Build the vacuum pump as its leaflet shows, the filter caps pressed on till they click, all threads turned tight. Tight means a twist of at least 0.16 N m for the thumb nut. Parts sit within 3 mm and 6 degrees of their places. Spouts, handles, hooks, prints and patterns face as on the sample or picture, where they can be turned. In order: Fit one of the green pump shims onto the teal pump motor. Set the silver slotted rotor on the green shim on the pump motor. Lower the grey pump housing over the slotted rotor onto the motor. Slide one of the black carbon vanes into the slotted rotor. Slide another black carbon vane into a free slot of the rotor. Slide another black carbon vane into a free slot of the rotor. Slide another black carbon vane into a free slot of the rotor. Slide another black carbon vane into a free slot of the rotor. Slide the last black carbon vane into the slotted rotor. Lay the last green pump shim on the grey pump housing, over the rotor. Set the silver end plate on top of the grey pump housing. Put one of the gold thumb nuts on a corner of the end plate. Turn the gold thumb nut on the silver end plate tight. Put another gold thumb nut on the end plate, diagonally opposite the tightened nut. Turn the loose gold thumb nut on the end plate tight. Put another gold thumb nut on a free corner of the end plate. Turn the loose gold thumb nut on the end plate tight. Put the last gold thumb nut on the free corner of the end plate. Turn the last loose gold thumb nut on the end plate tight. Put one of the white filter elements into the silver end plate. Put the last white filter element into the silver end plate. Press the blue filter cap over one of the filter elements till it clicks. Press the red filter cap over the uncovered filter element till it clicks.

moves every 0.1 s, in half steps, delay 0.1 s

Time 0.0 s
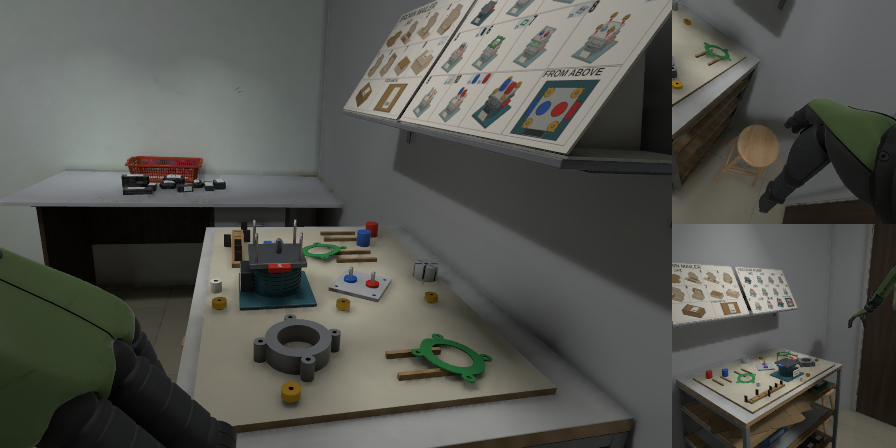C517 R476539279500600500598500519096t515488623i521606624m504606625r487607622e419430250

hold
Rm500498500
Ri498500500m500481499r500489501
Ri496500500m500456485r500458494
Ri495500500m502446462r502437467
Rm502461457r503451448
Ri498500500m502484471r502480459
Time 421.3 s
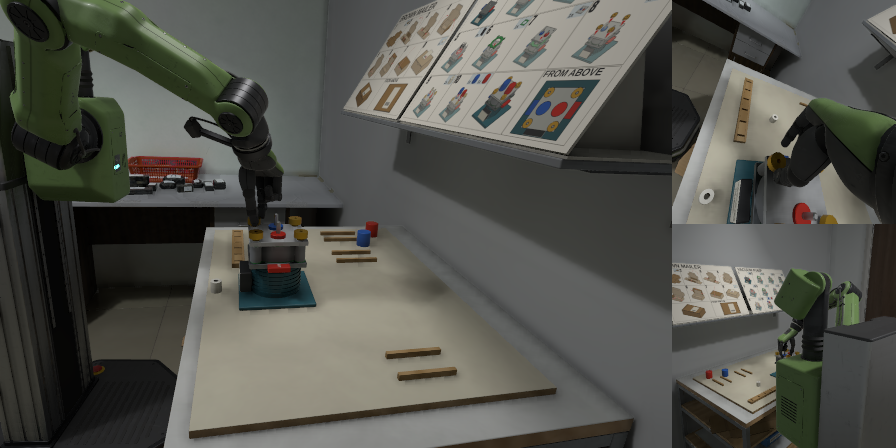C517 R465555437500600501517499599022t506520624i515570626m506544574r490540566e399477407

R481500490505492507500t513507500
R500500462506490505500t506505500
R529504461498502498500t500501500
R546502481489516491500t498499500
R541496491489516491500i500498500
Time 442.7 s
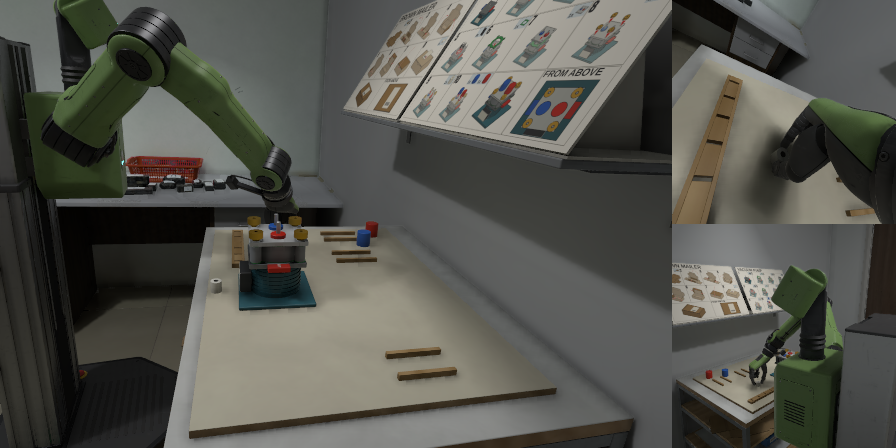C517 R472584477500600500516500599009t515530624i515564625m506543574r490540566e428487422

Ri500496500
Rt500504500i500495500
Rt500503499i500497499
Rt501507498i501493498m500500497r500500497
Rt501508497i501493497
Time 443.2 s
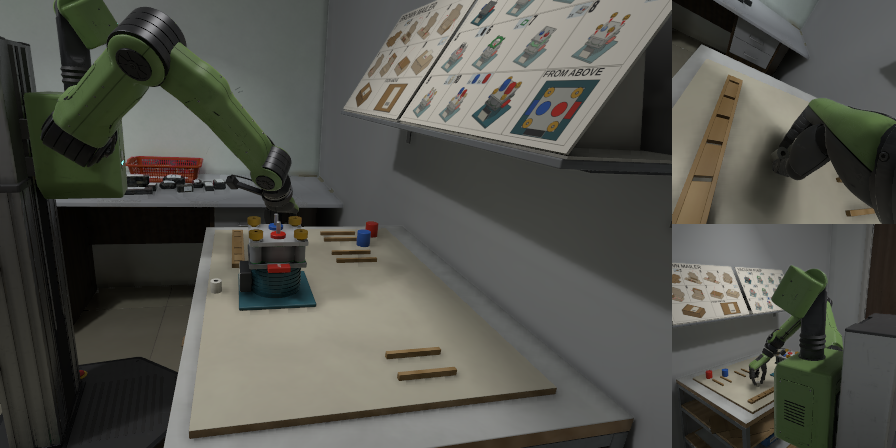C517 R472584477500600500516500599006t515532624i515562625m506543572r490540564e428487422

Rt501509498i502491498m500500497r500500497
Ri501492498m500500497r500500497
Rt500508498m500500497
Rm500500497r500500497
hold
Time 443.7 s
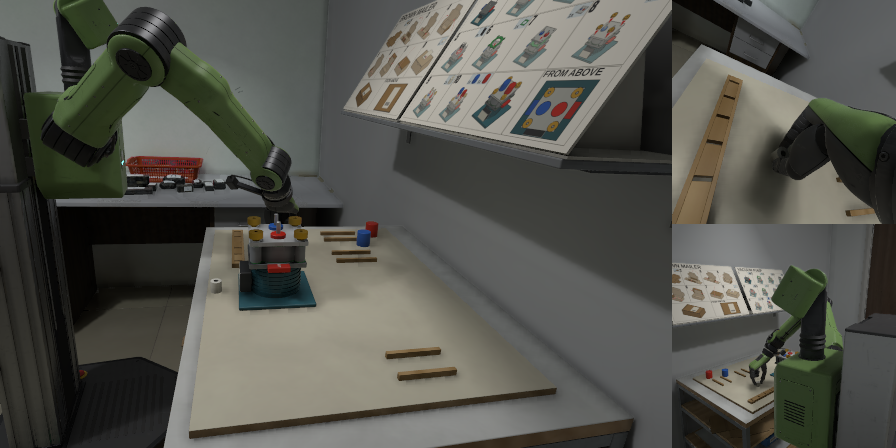C517 R472584477500600500516500599005t515532624i515562625m507544568r490540560e428487422

R500496500m500500497r500501497
R502476500504496502500
R504450498507494505500m500500497r500501498
R513430489511494505500
R523418478514494504500
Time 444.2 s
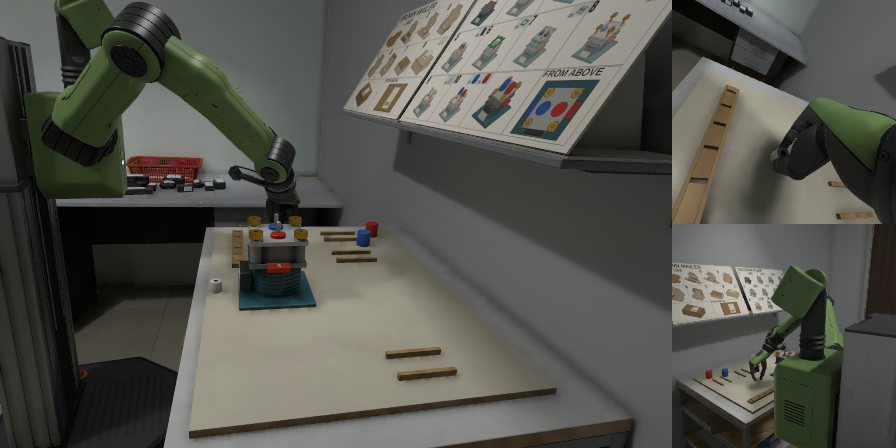C517 R474574476498600506512495599005t515532624i515562625m507544564r490542557e425485420

R525414471514496500500m500501499r500501499
R524414466512496499500
R520414468508498499500
R515416472504498500500
R511430477502498500500
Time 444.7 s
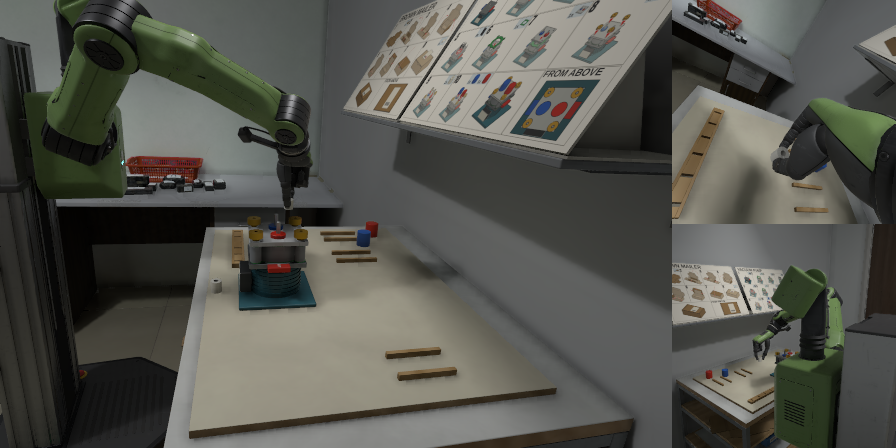C517 R480548467498599515509485598006t515532624i515562625m507545563r490543556e418482416

R508450483
R505474491
hold
hold
B500500499
B500500490
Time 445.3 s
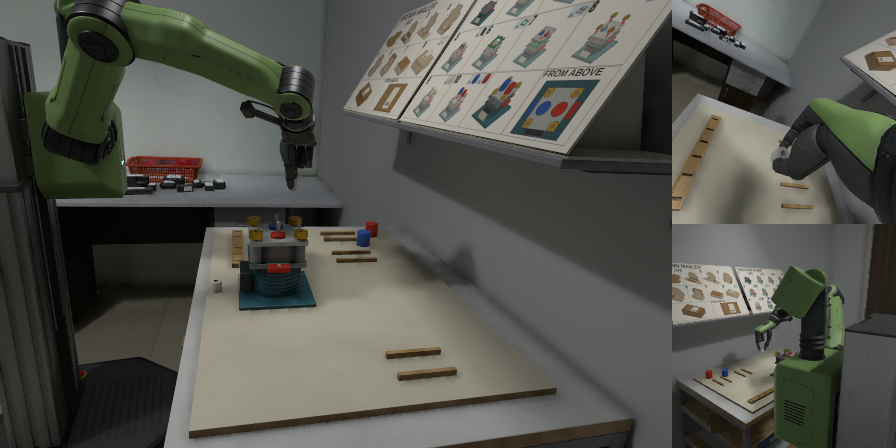C517 R481544465498599515509485598006t515532624i515562625m507545563r490543556e417481416

B500500472
R500500498500500500500 B500500454
B500500445
B500500444
B500500452
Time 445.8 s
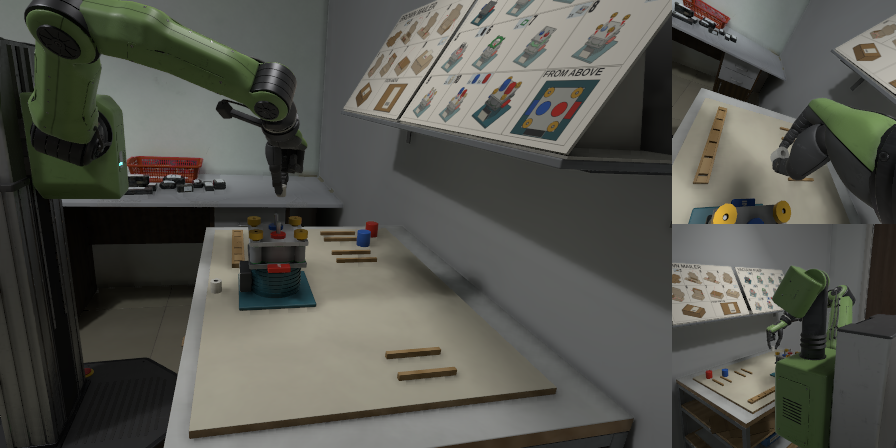C517 R474544445500599515522485596006t515532624i515562625m507545563r490543556e402481405

B500500468
B500500487
R502500504
hold
hold
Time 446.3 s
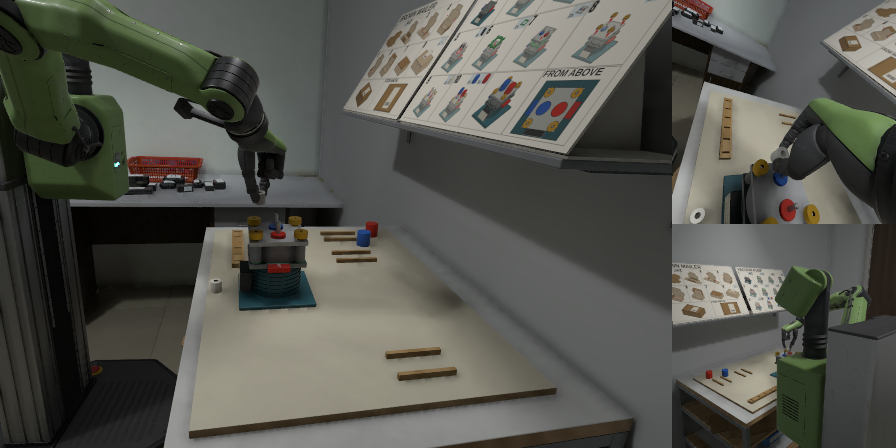C517 R469544435501599515530485594006t515532624i515562625m507545563r490543556e396481401

hold
hold
R514498485494502501500
R528498467488502501500
R540500452484504500500
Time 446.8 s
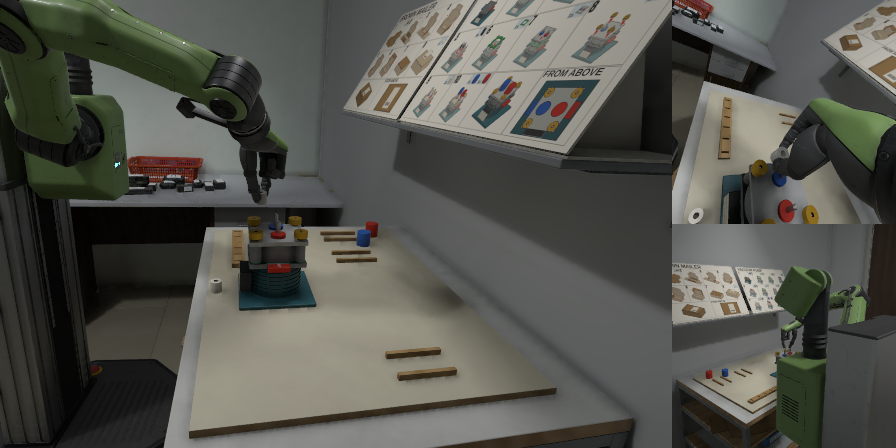C517 R471543432501599512531488594006t515532624i515562625m507545563r490543556e399480403

R544502447482504500500
R535510460486504500500
R521516478492502501500
R509510491496500502500
R502502498498500500500
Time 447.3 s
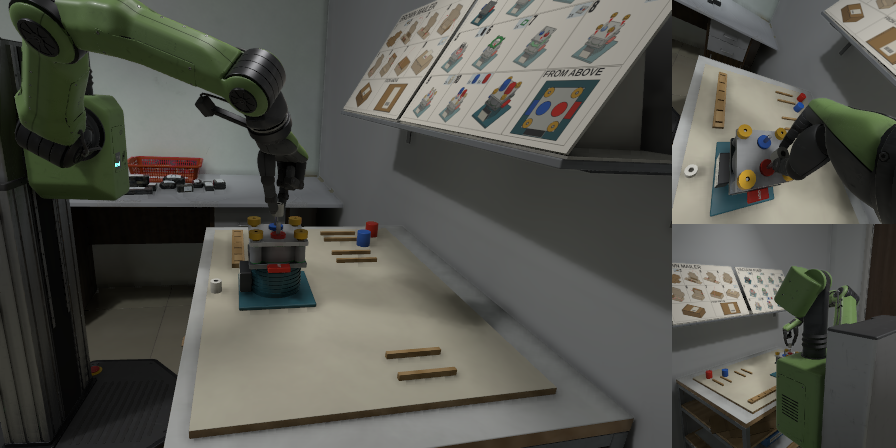C517 R480546422500600501533499594006t515532624i515562625m507545563r490543556e406481407

R500500502
R500500502
hold
R500502500
hold
R498504500502502498500
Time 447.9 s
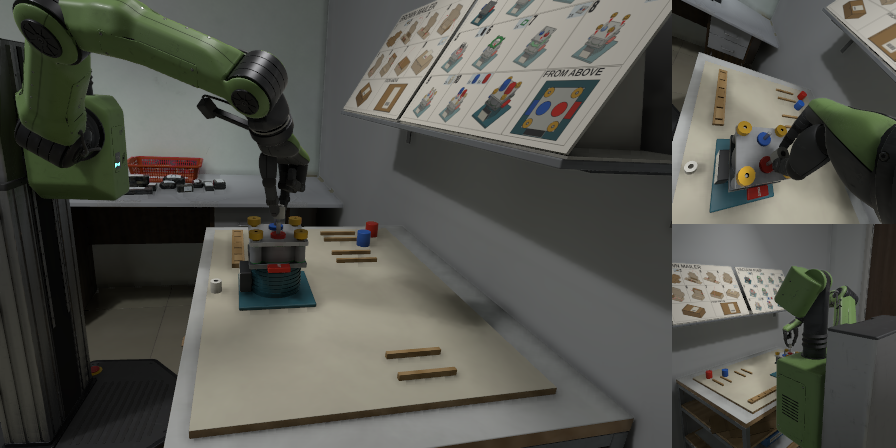C517 R480546422500600501533499594006t515532624i515562625m507545563r490543556e406481407

R498508498
R500510498
R500510500
R500510502
R500510502
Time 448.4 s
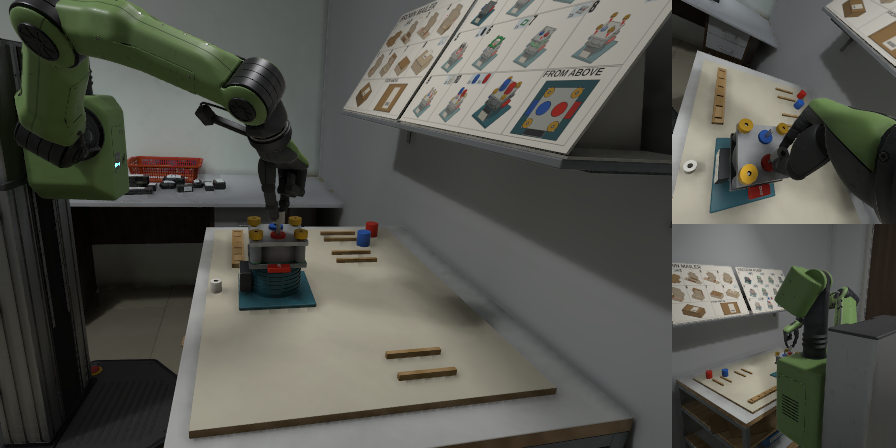C517 R480549421501600502534498594006t515532624i515562625m507545563r490543556e406482406

R500510500
R500512500
R500512500
R500510500
R500510500
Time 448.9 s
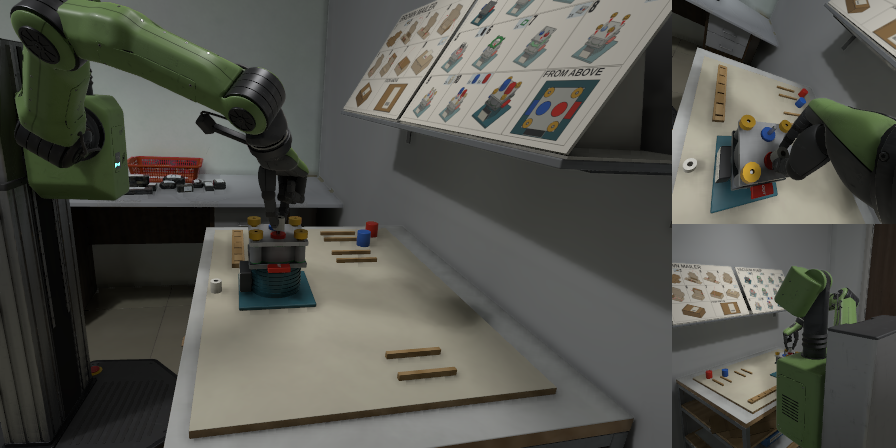C517 R480552421501600502534498594006t515532624i515562625m507545563r490543556e406484406

R500510502
hold
R500500500
hold
hold
Rt500504499i501495499
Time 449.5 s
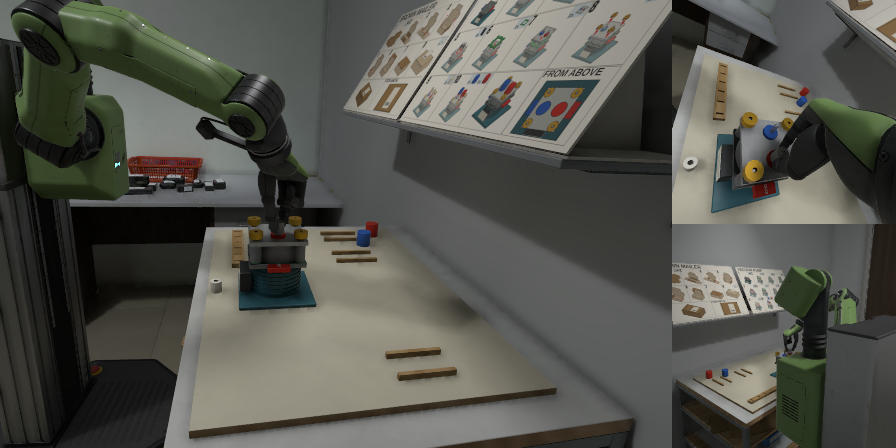C517 R480553421501600502534498594007t515532624i515563626m507545563r490543556e406484405

Rt500501500i500499500
Rt500499500i500501500
Rt500497500i500503500
Rt500496500i500504500
Rt500494500i500506500m500500502r500499502
Rt500495500r500499505
Rm500498507r500499505
Rm500498508r500499506
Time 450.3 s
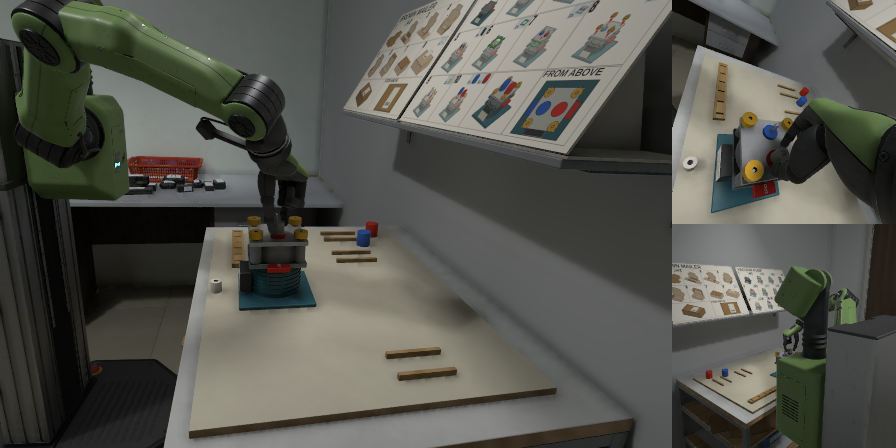C517 R480553421501600502534498594017t515525624i515569626m507544565r490541559e406484405

Rt500499500m500500507r500499505
Rm500500502r500499504
Rm499501502
hold
hold
R500498500m500500501
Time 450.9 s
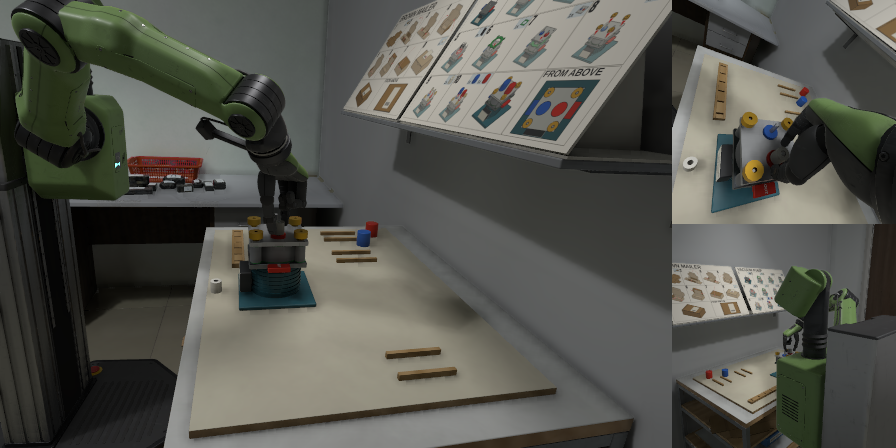C517 R480553421501600501534498594018t515524624i515570626m506544574r490540566e406484405

R500490500e500492500
R500480502e500480500
R500470502e500468498
R498462500e500462498
R500454500e498458500
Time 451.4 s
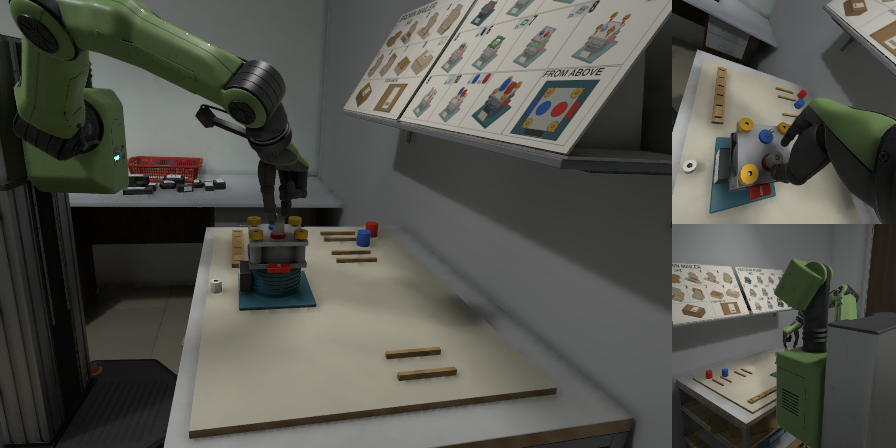C517 R480547422501600502534498594018t515524624i515570626m506543574r490540566e406478405

R500448500e498456502
R500452502e498458500
R498460502e500460500
R500462500e500460500
R500460500e500460500
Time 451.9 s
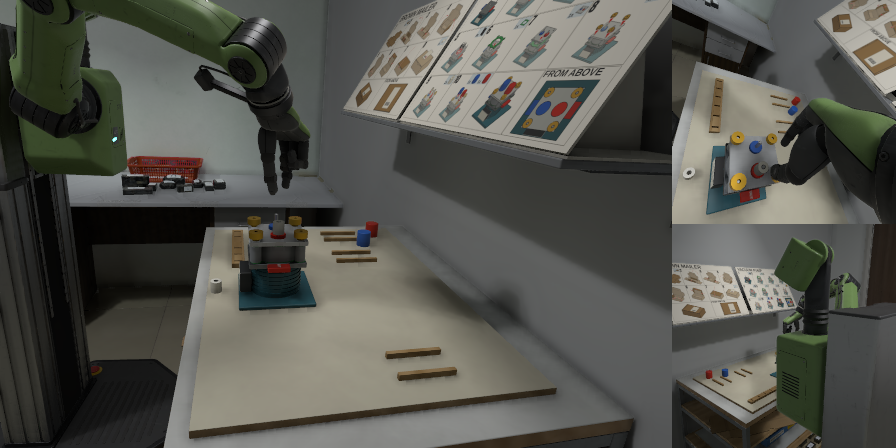C517 R480533421501600502534498594018t515524624i515570626m506543574r490540566e406466406

R500460500e500460500
R500460500e500460500
R500462500e500460498
R500460502e500460498
R500458502e498460500
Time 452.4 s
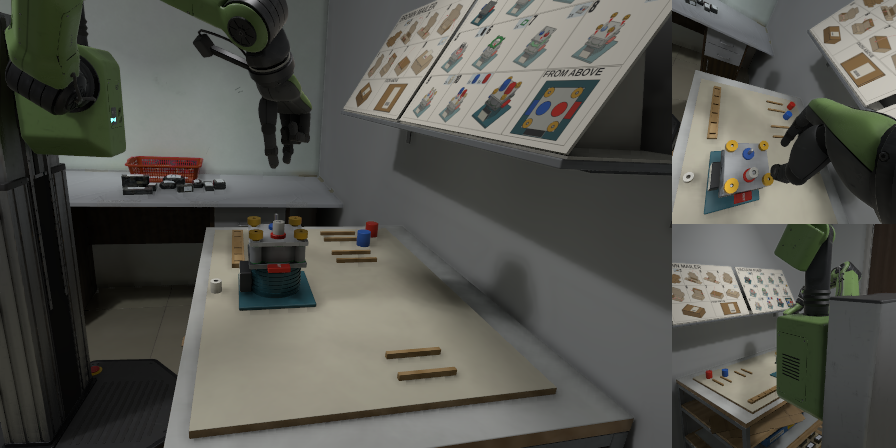C517 R480523421501600502534498594018t515524624i515570626m506543574r490540566e406455406

R500460500e500462500
R500462500e500462498
R498462500e500460498
R498460500e500458498
R500458500e500456500
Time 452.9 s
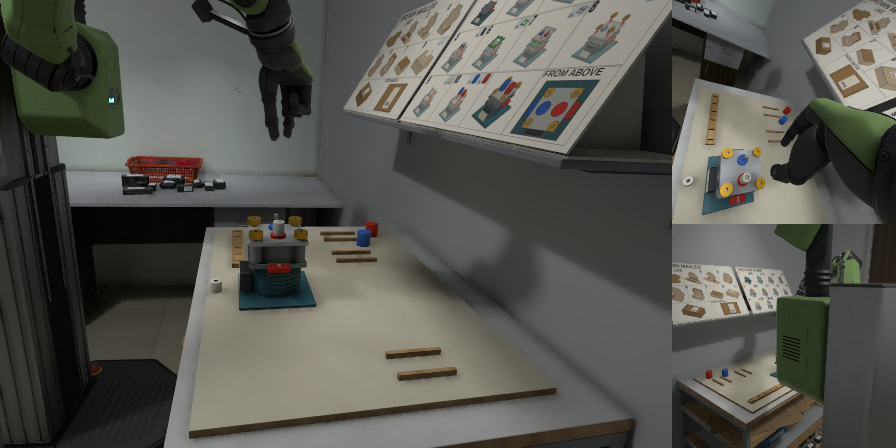C517 R480511421501600502534498594018t515524624i515570626m506543574r490540566e406444406

R500456502e500456500
R500456502e500458500
R500462500e500462500
R500472500e502466498
R500484500e500476498
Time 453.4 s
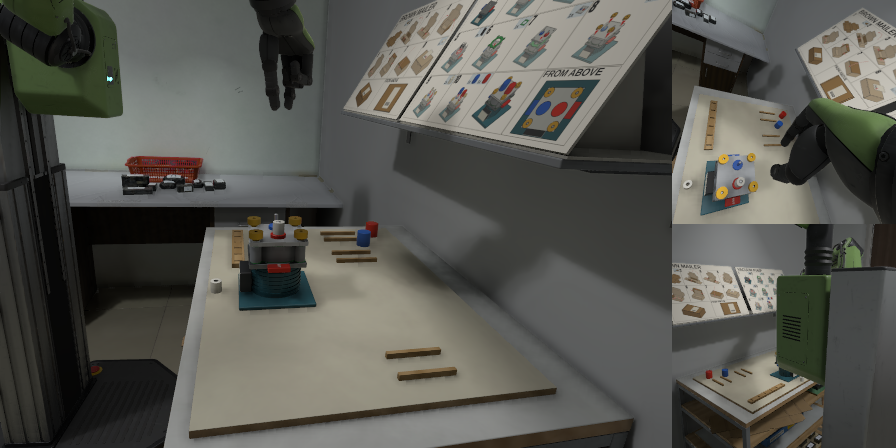C517 R480501422501600502534498594018t515524624i515570626m506543574r490540566e406433406

hold
hold
hold
hold
hold
R502518496504508496500
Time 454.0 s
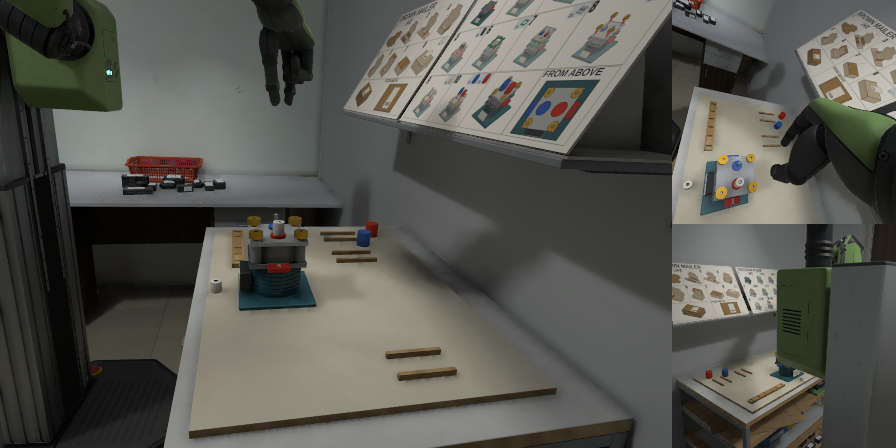C517 R480501421501600502534498594018t515524624i515570626m506543574r490540566e406432405

R505540491509516493500
R508560483511524491500
R510570479511530489500
R510574481510532487500
R508570485510532487500
